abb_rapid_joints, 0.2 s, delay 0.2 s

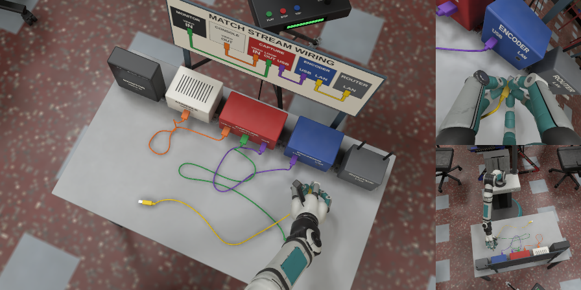R joints 20 41 101 107 19 -18, 752 -171 65, 73 7 -68, -12 -97 -23, 17, tips 0 -18 143, 13 -4 142, 8 11 141, -7 16 143, -16 -9 143. Torso joints 664. Base. Camera 386 -43 1403, 27 13 -95, 43 -90 0
MoveAbsJ [20.3,41.0,100.8,106.8,19.4,-17.8], vmax, fine, tool0;
g_MoveTo 16.7;
Set_thumb [0.0,-17.8,142.7];
Set_index [12.6,-4.4,141.6];
Set_middle [7.9,10.8,141.1];
Set_ring [-7.2,16.3,143.1];
Set_little [-15.7,-9.2,143.1];
Set_torso [664.0];
Set_base [0.0,0.0,0.0];

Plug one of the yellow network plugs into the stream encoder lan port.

MoveAbsJ [17.2,45.5,94.8,116.1,15.9,-21.5], vmax, fine, tool0;
g_MoveTo 13.3;
Set_index [12.7,-4.5,140.7];
Set_middle [7.9,10.6,141.1];
Set_ring [-7.3,10.7,140.9];
Set_little [-12.5,-4.5,140.9];
Set_base [0.0,0.1,0.0];
